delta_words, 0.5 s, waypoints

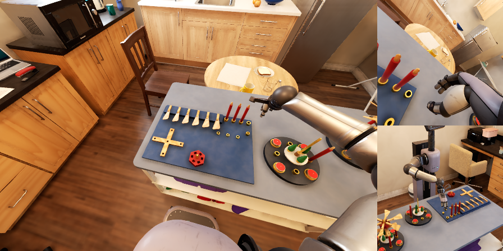R 348 473 425, 0 100 0, 51 0 86, 28, tips 13 19 104, 20 60 105, 5 59 105, -9 34 55. Base. Camera 607, 0 81 59, 100 0 0

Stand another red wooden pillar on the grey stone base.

R left 37 down 13 away 21 ccw 2t500500500i500500500m500500500r500500499 B500500500
